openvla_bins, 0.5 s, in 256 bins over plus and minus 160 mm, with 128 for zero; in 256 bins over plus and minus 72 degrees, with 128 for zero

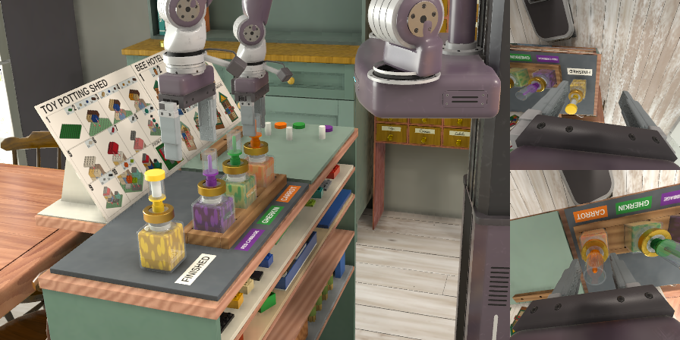R -2 -101 1665, 5 93 36, -36 36 -86, 54. L -106 -45 1191, 4 93 36, -48 33 -81, 94. Base. Camera 1534, -4 -93 -36

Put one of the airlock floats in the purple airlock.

137 81 132 127 128 128 113 128 128 128 128 128 128 255 128 128 128
